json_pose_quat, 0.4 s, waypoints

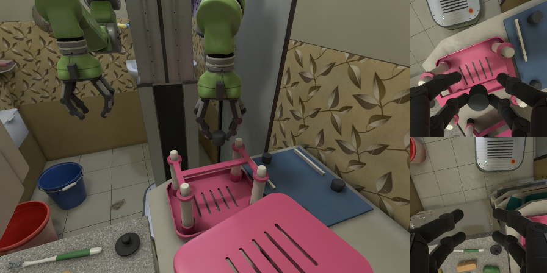R 335 -203 232, 0 0 -100, 0 100 0, 39, tips 18 -28 147, 18 27 146, -18 27 146, -18 -27 146. L 465 114 213, 0 1 -100, 25 97 1, 48, tips 18 32 146, 18 -32 147, -18 -20 150, -18 21 150. Base. Camera 901 2 487, -82 15 -55, 18 98 -1
{"right": {"position": [0.335, -0.203, 0.232], "rotation": [0.001, 0.000, 1.000, 0.000], "gripper": 0.039, "thumb": [0.018, -0.028, 0.147], "index": [0.018, 0.027, 0.146], "middle": [-0.018, 0.027, 0.146], "ring": [-0.018, -0.027, 0.146]}, "left": {"position": [0.465, 0.114, 0.213], "rotation": [0.000, 0.126, 0.992, 0.006], "gripper": 0.048, "thumb": [0.018, 0.032, 0.146], "index": [0.018, -0.032, 0.147], "middle": [-0.018, -0.020, 0.150], "ring": [-0.018, 0.021, 0.150]}, "base": [0.000, 0.000, 0.000]}

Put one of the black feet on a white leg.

{"right": {"position": [0.335, -0.204, 0.232], "rotation": [0.002, 0.000, 1.000, 0.001], "gripper": 0.040, "index": [0.018, 0.028, 0.146], "middle": [-0.018, 0.028, 0.146], "ring": [-0.018, -0.028, 0.146]}, "left": {"position": [0.441, 0.000, 0.214], "rotation": [0.002, 0.071, 0.997, 0.001], "middle": [-0.018, -0.004, 0.145], "ring": [-0.018, 0.005, 0.144]}}
